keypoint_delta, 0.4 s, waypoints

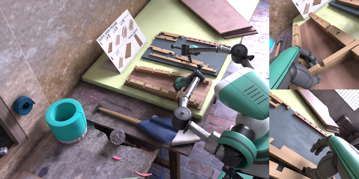R 251 1345 1594, 12 98 17, 55 -21 81, 40, tips 16 19 124, 24 74 125, 6 74 125, -10 40 66, -22 39 60. L 139 1370 1308, -3 99 11, 89 7 -45, 24, tips 15 -27 124, 24 -66 126, 6 -67 125, -10 -41 66, -22 -39 59. Base. Camera 1445, -9 71 70, 99 12 0

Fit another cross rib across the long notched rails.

R499518501499501501504497508t500500500m500501500r500500500l500500500 L500500501501499498501500498t500500500i500500500m500500500r500500500l500500500 B500500500
